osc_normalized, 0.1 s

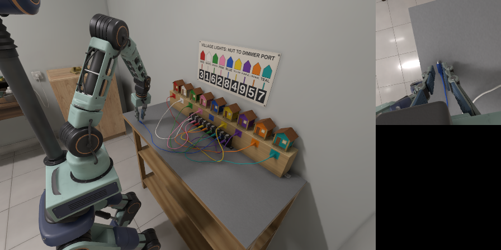R 358 359 47, -3 34 -94, 100 10 0, 21. Base. Camera 51 -600 598, 49 69 -53, 82 -57 2

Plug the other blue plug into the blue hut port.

[0.001, -0.008, -0.043, -0.003, -0.005, 0.007, 0.70, 0.000, 0.000, 0.000]
